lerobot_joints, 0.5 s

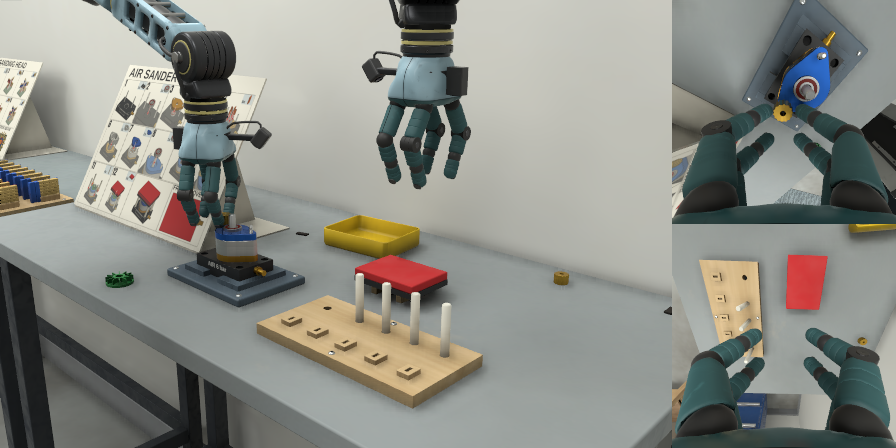R joints 86 62 -109 111 -100 70 -131, 424 -262 1069, 0 0 -100, 100 5 0, 44, tips 18 -30 131, 19 30 131, -19 31 131, -19 -31 131. L joints 69 24 -112 107 -119 69 -55, 331 48 972, 0 1 -100, -84 -55 -1, 23, tips 19 19 131, 19 -20 131, -19 -19 131, -19 19 131. Torso joints 930. Base. Camera -238 -785 1258, 67 68 -29, 71 -70 -1
{"right_j1.pos": 85.9, "right_j2.pos": 62.0, "right_j3.pos": -108.6, "right_j4.pos": 111.1, "right_j5.pos": -100.2, "right_j6.pos": 70.0, "right_j7.pos": -131.4, "right_grip.pos": 40, "right_thumb_x.pos": 18.3, "right_thumb_y.pos": -30.3, "right_thumb_z.pos": 130.7, "right_index_x.pos": 18.6, "right_index_y.pos": 30.2, "right_index_z.pos": 130.7, "right_middle_x.pos": -18.6, "right_middle_y.pos": 30.9, "right_middle_z.pos": 130.9, "right_ring_x.pos": -18.6, "right_ring_y.pos": -30.8, "right_ring_z.pos": 130.7, "left_j1.pos": 69.4, "left_j2.pos": 24.2, "left_j3.pos": -111.5, "left_j4.pos": 106.6, "left_j5.pos": -118.5, "left_j6.pos": 69.2, "left_j7.pos": -55.1, "left_grip.pos": 21, "left_thumb_x.pos": 18.5, "left_thumb_y.pos": 19.4, "left_thumb_z.pos": 131.2, "left_index_x.pos": 18.6, "left_index_y.pos": -19.8, "left_index_z.pos": 131.2, "left_middle_x.pos": -18.6, "left_middle_y.pos": -19.0, "left_middle_z.pos": 131.1, "left_ring_x.pos": -18.6, "left_ring_y.pos": 19.2, "left_ring_z.pos": 131.1, "t1.pos": 930.3, "forward.pos": 0.0, "left.pos": 0.0, "turn_left.pos": 0.0}

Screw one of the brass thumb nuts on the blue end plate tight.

{"right_j1.pos": 85.9, "right_j2.pos": 62.0, "right_j3.pos": -108.6, "right_j4.pos": 111.1, "right_j5.pos": -100.2, "right_j6.pos": 70.0, "right_j7.pos": -131.4, "right_grip.pos": 40, "right_thumb_x.pos": 18.9, "right_thumb_y.pos": -30.9, "right_thumb_z.pos": 130.9, "right_index_x.pos": 18.6, "right_index_y.pos": 31.0, "right_index_z.pos": 130.8, "right_middle_x.pos": -18.6, "right_middle_y.pos": 31.2, "right_middle_z.pos": 131.0, "right_ring_x.pos": -18.6, "right_ring_y.pos": -31.1, "right_ring_z.pos": 130.8, "left_j1.pos": 72.8, "left_j2.pos": 23.4, "left_j3.pos": -114.6, "left_j4.pos": 106.0, "left_j5.pos": -116.6, "left_j6.pos": 66.5, "left_j7.pos": -77.6, "left_grip.pos": 0, "left_thumb_x.pos": 18.5, "left_thumb_y.pos": 3.9, "left_thumb_z.pos": 126.0, "left_index_x.pos": 18.6, "left_index_y.pos": 2.4, "left_index_z.pos": 122.3, "left_middle_x.pos": -18.6, "left_middle_y.pos": 3.1, "left_middle_z.pos": 122.6, "left_ring_x.pos": -18.6, "left_ring_y.pos": -2.1, "left_ring_z.pos": 122.6, "t1.pos": 930.3, "forward.pos": -0.1, "left.pos": 0.0, "turn_left.pos": 0.0}
